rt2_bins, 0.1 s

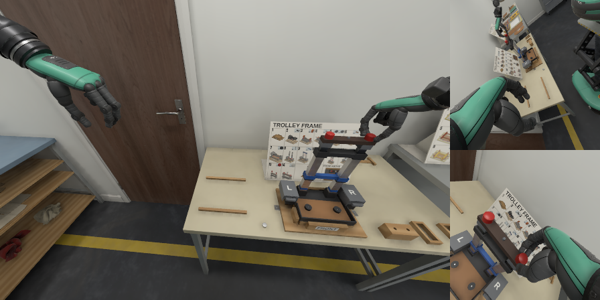R 547 -407 1123, 0 1 -100, 94 33 0, 20, tips 15 29 125, 23 64 126, 6 64 126, -10 40 66, -21 39 59. L 408 335 1211, 0 0 -100, -17 99 0, 38, tips 15 -20 125, 24 -73 125, 7 -74 126, -10 -40 66, -21 -39 60. Base. Head 5 35. Camera 116 8 1375, 78 7 -62, 9 -100 -1

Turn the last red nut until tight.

0 128 128 128 128 128 128 252 129 136 124 128 124 127 128 125 126 128 128 127 128 128 127 128 128 128 128 128 128 153 128 128 128 128 128 128 128 128 128 128 128 128 128 128 128 128 128 128 128 128
